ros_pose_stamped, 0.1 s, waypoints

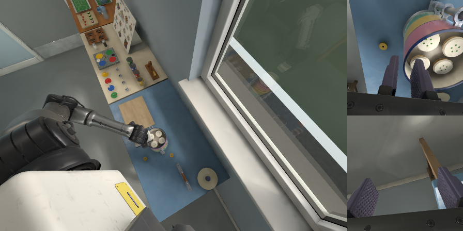R -288 -111 166, 0 0 -100, 42 91 0, 94. L 185 265 185, 0 0 -100, 95 -31 0, 22. Base. Head 46 69. Camera 199 40 1002, 25 26 -93, 72 -69 0
right_pose: {position: {x: -0.2876, y: -0.1108, z: 0.1660}, orientation: {x: 0.217, y: 0.976, z: -0.001, w: 0.001}}
right_gripper: {position: 0.0940}
left_pose: {position: {x: 0.1845, y: 0.2648, z: 0.1851}, orientation: {x: 0.810, y: 0.587, z: 0.002, w: 0.001}}
left_gripper: {position: 0.0223}
base: {forward: 0.0000, left: 0.0000, turn_left: 0.000}
head: {pan: 0.809, tilt: 1.201}

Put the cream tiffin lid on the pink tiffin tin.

right_pose: {position: {x: -0.2880, y: -0.1109, z: 0.1667}, orientation: {x: 0.217, y: 0.976, z: -0.001, w: 0.001}}
left_pose: {position: {x: 0.1845, y: 0.2645, z: 0.1849}, orientation: {x: 0.810, y: 0.587, z: 0.002, w: 0.002}}
left_gripper: {position: 0.0232}
base: {forward: -0.0035, left: -0.0104, turn_left: 0.000}
head: {pan: 0.804, tilt: 1.200}
